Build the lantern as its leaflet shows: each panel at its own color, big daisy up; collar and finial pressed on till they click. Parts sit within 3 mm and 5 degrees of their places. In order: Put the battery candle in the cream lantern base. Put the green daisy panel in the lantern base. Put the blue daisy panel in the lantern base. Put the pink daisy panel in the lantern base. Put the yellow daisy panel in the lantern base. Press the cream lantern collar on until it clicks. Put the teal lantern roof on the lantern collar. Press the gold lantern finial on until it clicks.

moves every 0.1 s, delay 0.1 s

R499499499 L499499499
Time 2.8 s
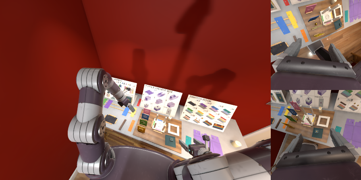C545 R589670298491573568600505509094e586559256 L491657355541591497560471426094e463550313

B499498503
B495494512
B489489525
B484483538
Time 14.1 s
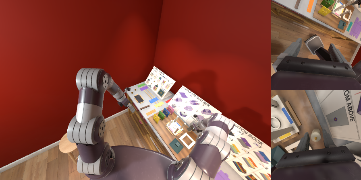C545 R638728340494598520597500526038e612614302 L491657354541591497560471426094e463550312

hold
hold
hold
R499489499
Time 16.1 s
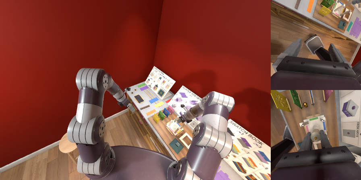C545 R603700347490598518588500547030e592579309 L491657354541591497560471426094e463550312

R498543499501497500500
R499533499
R499523500
R499512499
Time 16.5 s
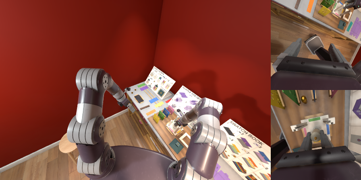C545 R601718347489598518587500550030e593597314 L491657354541591497560471426094e463550312

R500504499
hold
hold
R499499499
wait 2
R500500498
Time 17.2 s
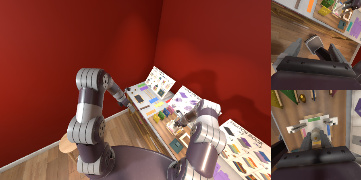C545 R602719347490598518587500550030e594598314 L491657354541591497560471426094e463550312

R500501497499500501500
R500502497
R500503499
R500504499
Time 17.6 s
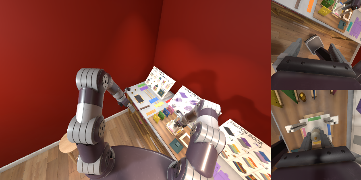C545 R602720347489598517587501550030e594599314 L491657354541591497560471426094e463550312

R499504499
R499504499
R500504499
R500503499
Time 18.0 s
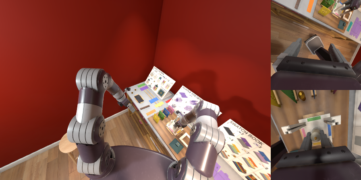C545 R602722347489598517587501550030e594601314 L491657354541591497560471426094e463550312

hold
R499501499
hold
R499501499500500500516
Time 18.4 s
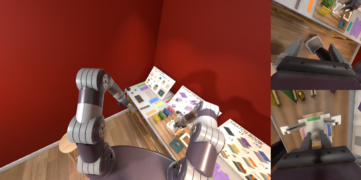C545 R602723347489598517587501550030e595602314 L491657354541591497560470426094e463550313

hold
hold
hold
R499497498
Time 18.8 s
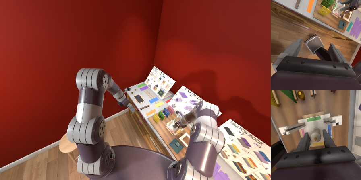C545 R602723347489598517587501550046e594602314 L491657354541591497560470426094e463550312

R499489498
R499479499
R499469500
R498463500
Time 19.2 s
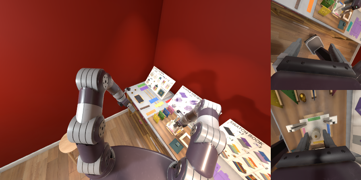C545 R602716347489598518587501550046e594595313 L491657354541591497560470426094e463550312

R495458503503500502500
R489458508506500503497
R475470518508499505500
R463484529509499506497
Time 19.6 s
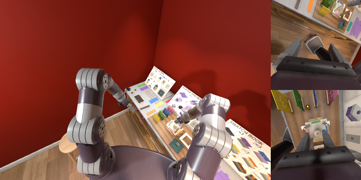C545 R597700351486596525587500550043e590583310 L491657354541591497560471426094e463550313

R455494536510499506500
R454498537511499506500e477509512
R455499535512499506500
R460499532511500506500
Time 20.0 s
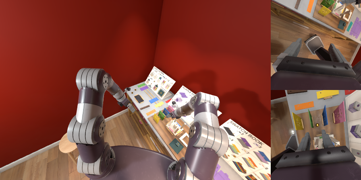C545 R579699365478590538586500551040e580586314 L491657354541591497560470426094e463550312

R470502524508500505500
R480504515506500504497
R491504507
R497502502
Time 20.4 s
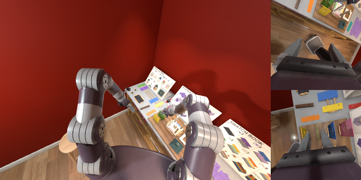C545 R571701373473585545586500550037e576590316 L491657354541591497560471426094e463550312

hold
hold
hold
R500508500501500500488
R501518502500500500483
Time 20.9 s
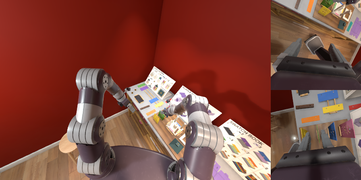C545 R570701373473585545586500550037e576591316 L491657354541591497560470426094e463550312

R501525501500500500500
R501524500
R501518499
R500510499
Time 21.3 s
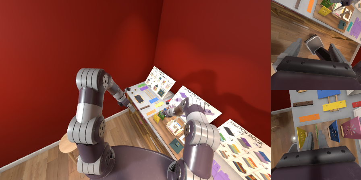C545 R571711374473585545586501551020e577601318 L491657354541591497560471426094e463550312

R499504499
hold
hold
R500499499500500500480
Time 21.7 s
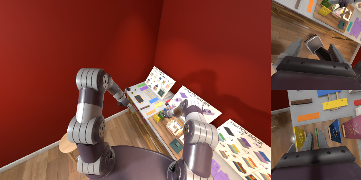C545 R571713374473585546586500551020e577602318 L491657354541591497560471426094e463550312

hold
hold
hold
hold
hold
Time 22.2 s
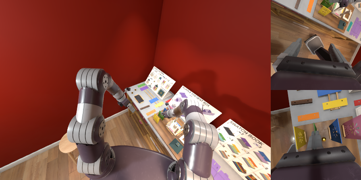C545 R571713374473585546586501551001e577602318 L491657354541591497560470426094e463550312

hold
hold
R501499499
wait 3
R500491499500501499500
R501482499499503499500
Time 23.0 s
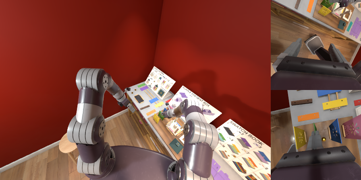C545 R571713374473585546586501550001e577602318 L491657354541591497560470426094e463550312

R502478499498508498500
R502479499497514498500
R502480497496517498500
R503480497495518498500
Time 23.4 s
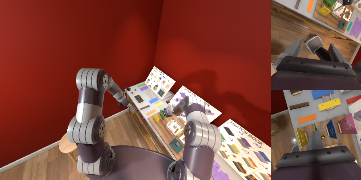C545 R572705374481587546593500537001e574594317 L491657354541591497560470426094e463550312

R505480496495519499500
R506480495496520499500
R507480494496520499500
R507480493497520500500
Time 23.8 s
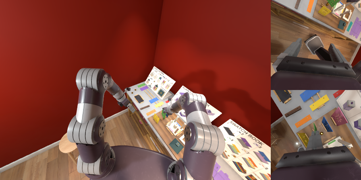C545 R575696372497590543600500507001e569583314 L491657354541591497560470426094e463550312

R508480492498519500500
R510482491498519500500
R511482490499520500500
R512483489500520500500
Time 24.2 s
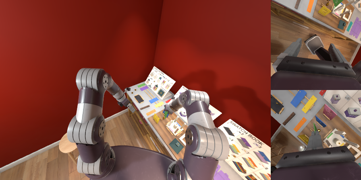C545 R578689370507591540599500483001e567578312 L491657354541591497560470426094e463550312

R512484489501520500500
R513485488501520499500
R514486487502520499500
R515486487502520499500
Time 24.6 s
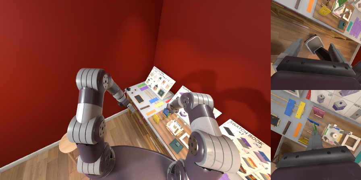C545 R585682365520590538588500452001e564574303 L491657354541591497560470426094e463550313

R515487487502519498500
R515489487503519497500
R516490486503519497500
R516490486503519497500
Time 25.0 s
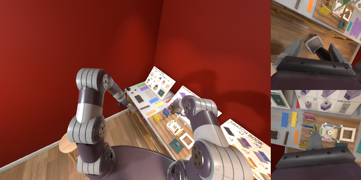C545 R590678360531588535574501432001e563574297 L491657354541591497560470426094e463550313

R516491486503519496500
R514495487502517496500
R509502491501512497500
R504507496501507498500
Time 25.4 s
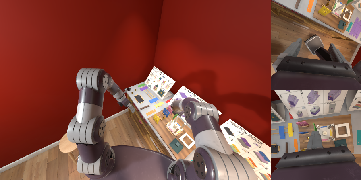C545 R596676355543586528554501416001e562575293 L491657354541591497560470426094e463550313

R501507498
R500504499500501499500
hold
hold
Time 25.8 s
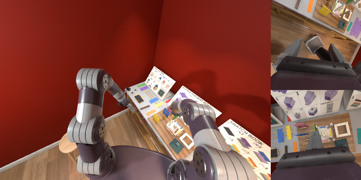C545 R597678355546585527551500414001e562578294 L491657354541591497560470426094e463550313

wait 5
R502500500
R504501501
R503501501
R501502500
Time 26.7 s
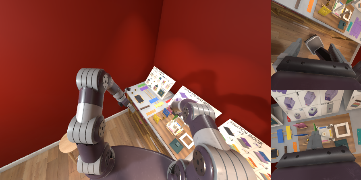C545 R598679355546585527551500414001e562578294 L491657354541591497560470426094e463550313

R500502499
R499503499
R499504499
R500505499
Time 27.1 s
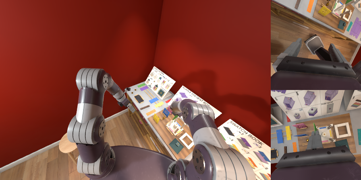C545 R598680356546585527551500414001e562580295 L491657354541591497560470426094e463550313

hold
hold
hold
R499506498
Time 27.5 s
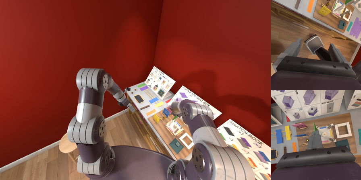C545 R598682356546585527551500414001e562580295 L491657354541591497560470426094e463550313

R499514499
R500522499
R500527499
R499529498
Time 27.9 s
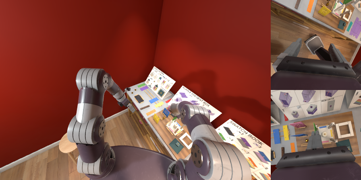C545 R598690356546585526551500414001e563587298 L491657354541591497560471426094e463550313

R499529499e501527504 Le500501501
R499529498e501527504 Le500501502
R499527498
R499521499
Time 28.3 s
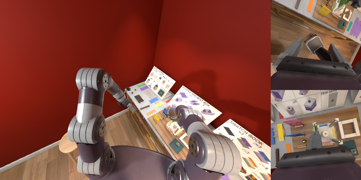C545 R598702355546585527551500414001e563598299 L491657354541591497560471426094e463550313

R499515498
R500508498
R500504498500500501517
hold
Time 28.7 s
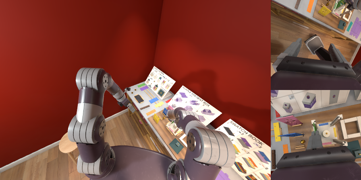C545 R598707355545585527551500414012e563601300 L491657354541591497560470426094e463550312

R499500499500500500500
hold
hold
hold
